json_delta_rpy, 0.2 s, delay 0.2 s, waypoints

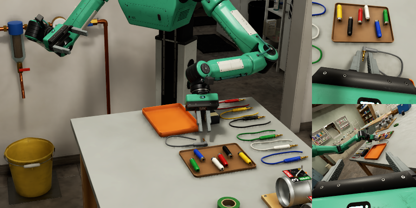R 582 -23 1128, -8 99 -7, 93 5 -35, 110. L 615 579 937, 52 45 -73, 65 -76 0, 18. Camera 2023 1330 1752, -75 -51 -41, -56 83 0

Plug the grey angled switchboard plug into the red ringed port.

{"right": {"position": {"x": 0.1, "y": 0.4, "z": 0.6}, "rotation": {"roll": 0.1, "pitch": -0.1, "yaw": 0.0}}, "left": {"position": {"x": 5.0, "y": 2.2, "z": -18.0}, "rotation": {"roll": 0.6, "pitch": -0.8, "yaw": -0.8}}}
